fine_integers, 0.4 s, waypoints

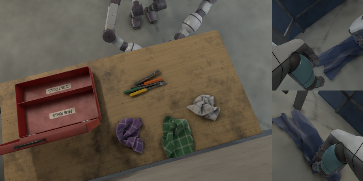R 743 -64 22, 4 0 -100, 90 43 3, 0, tips 21 42 153, 30 59 154, 6 57 153. L 695 157 125, 9 -1 -100, -99 8 -9, 40, tips 22 -28 153, 30 -88 154, 6 -88 154. Base. Camera 1444 -446 2020, -29 5 -96, 30 95 -4
74292,-6368,2186,16528,26340,306,0,2137,4198,15308,2976,5865,15358,574,5711,15273,69514,15683,12484,-20863,22703,-1083,3983,2168,-2788,15284,2993,-8806,15443,563,-8815,15432,0,0,0

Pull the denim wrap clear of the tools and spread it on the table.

74034,-6268,5602,16697,26214,327,0,2518,7366,14068,2824,3936,14457,675,5019,14880,69516,15683,12494,-20863,22703,-1085,3959,2184,-2774,15285,2989,-8811,15441,565,-8820,15428,-2,0,0
